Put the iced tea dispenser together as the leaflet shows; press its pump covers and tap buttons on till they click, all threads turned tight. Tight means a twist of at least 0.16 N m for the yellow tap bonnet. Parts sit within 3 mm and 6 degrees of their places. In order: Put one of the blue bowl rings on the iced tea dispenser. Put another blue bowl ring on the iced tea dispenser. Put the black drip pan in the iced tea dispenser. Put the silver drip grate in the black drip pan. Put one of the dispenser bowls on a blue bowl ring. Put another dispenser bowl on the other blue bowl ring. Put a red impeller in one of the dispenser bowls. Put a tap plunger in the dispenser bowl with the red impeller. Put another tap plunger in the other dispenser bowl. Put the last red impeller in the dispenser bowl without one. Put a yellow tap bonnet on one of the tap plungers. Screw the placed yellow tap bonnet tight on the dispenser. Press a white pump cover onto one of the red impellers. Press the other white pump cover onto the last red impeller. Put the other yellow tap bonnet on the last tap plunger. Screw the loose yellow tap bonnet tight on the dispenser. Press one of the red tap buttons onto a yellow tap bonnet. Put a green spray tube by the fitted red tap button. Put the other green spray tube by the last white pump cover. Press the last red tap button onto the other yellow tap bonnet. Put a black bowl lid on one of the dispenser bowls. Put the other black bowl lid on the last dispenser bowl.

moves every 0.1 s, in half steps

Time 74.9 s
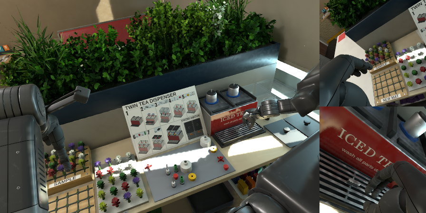C534 R593694472499600506477494597012t515533624i524560625m506561626r490540565l478539559e670623419 L428585342500600500552500415096t515512623i521394624m504394625r487393622l472396602e463573257

R550466465
R534476477
R516488489
hold
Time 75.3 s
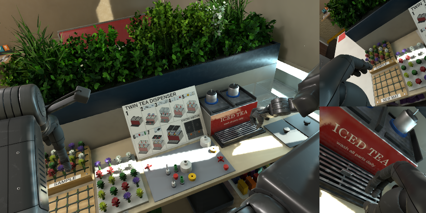C534 R601688467499600506477494597012t515533624i524560625m506561626r490540566l479539560e678618413 L428585342500600500552500415096t515512623i521394624m504394625r487393622l472396602e463573257

R500500502
R500500502
hold
hold
hold
R500500502
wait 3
Rt500499501i500503501
